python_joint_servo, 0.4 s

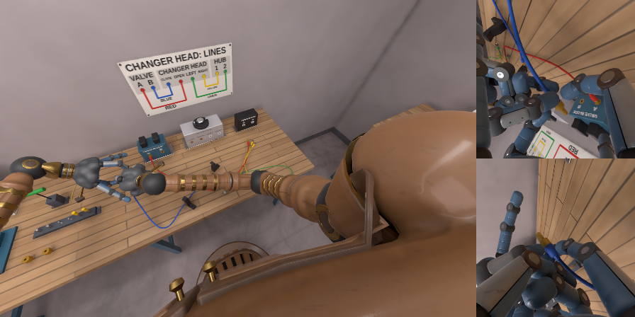R joints 13 35 -79 107 0 -63 -84, 645 275 154, 66 54 -52, -75 46 -48, 0, tips 0 25 139, 14 -1 181, 0 -22 98, -15 -1 181. L joints 69 64 -89 92 107 -76 -73, 664 278 152, 0 -71 -70, 1 70 -71, 27, tips 0 23 163, 132 0 169, 0 -24 161, -130 0 170. Torso joints 394. Base. Camera 102 -28 809, 52 -26 -81, -44 -90 0
right.servo_j([0.235, 0.603, -1.372, 1.875, 0.001, -1.107, -1.463])
right.gripper.move(0.000)
right.move_thumb(0.000, 0.025, 0.139)
right.move_index(0.014, -0.001, 0.181)
right.move_middle(0.000, -0.022, 0.098)
right.move_ring(-0.015, -0.001, 0.181)
left.servo_j([1.199, 1.122, -1.552, 1.610, 1.865, -1.318, -1.273])
left.gripper.move(0.027)
left.move_thumb(0.000, 0.023, 0.163)
left.move_index(0.132, 0.000, 0.169)
left.move_middle(0.000, -0.024, 0.161)
left.move_ring(-0.130, 0.000, 0.170)
torso.move(0.394)
base.move(0.000, 0.000, 0.000)

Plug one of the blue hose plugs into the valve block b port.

right.move_thumb(0.000, 0.034, 0.123)
right.move_index(0.005, 0.000, 0.177)
right.move_middle(0.000, -0.023, 0.104)
right.move_ring(-0.006, -0.001, 0.177)
left.servo_j([1.200, 1.124, -1.551, 1.608, 1.867, -1.320, -1.274])
left.gripper.move(0.026)
left.move_thumb(0.000, 0.024, 0.163)
left.move_index(0.147, 0.000, 0.156)
left.move_middle(0.000, -0.023, 0.162)
left.move_ring(-0.144, 0.000, 0.159)
